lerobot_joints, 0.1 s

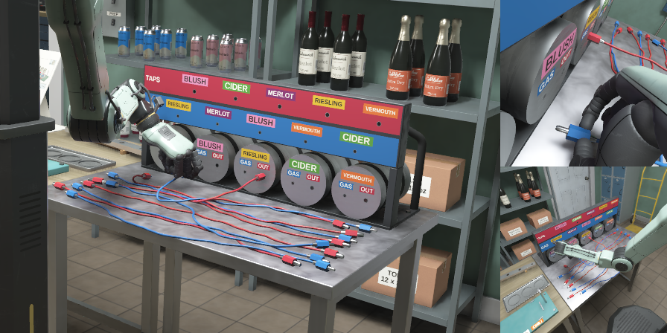R joints -30 23 72 -40 -100 121, 631 145 22, 30 0 -96, -1 -100 0, 1, tips 22 41 128, 27 69 130, 8 53 77, -13 50 69. Torso joints 704. Base. Camera -859 -987 558, 82 51 -25, 54 -84 7
{"j1.pos": -29.9, "j2.pos": 23.1, "j3.pos": 72.4, "j4.pos": -40.3, "j5.pos": -100.0, "j6.pos": 120.7, "grip.pos": 1, "thumb_x.pos": 22.1, "thumb_y.pos": 40.6, "thumb_z.pos": 127.6, "index_x.pos": 26.8, "index_y.pos": 68.8, "index_z.pos": 130.2, "middle_x.pos": 8.3, "middle_y.pos": 52.5, "middle_z.pos": 77.5, "ring_x.pos": -13.4, "ring_y.pos": 50.2, "ring_z.pos": 68.6, "t1.pos": 704.5, "forward.pos": 0.0, "left.pos": 0.0, "turn_left.pos": 0.0}

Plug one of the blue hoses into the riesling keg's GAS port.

{"j1.pos": -29.9, "j2.pos": 23.1, "j3.pos": 72.4, "j4.pos": -40.3, "j5.pos": -100.0, "j6.pos": 120.7, "grip.pos": 0, "thumb_x.pos": 24.6, "thumb_y.pos": 55.1, "thumb_z.pos": 121.0, "index_x.pos": 27.4, "index_y.pos": 54.9, "index_z.pos": 122.5, "middle_x.pos": 8.3, "middle_y.pos": 53.6, "middle_z.pos": 75.5, "ring_x.pos": -13.4, "ring_y.pos": 52.2, "ring_z.pos": 67.6, "t1.pos": 704.5, "forward.pos": 0.1, "left.pos": 0.0, "turn_left.pos": 0.0}
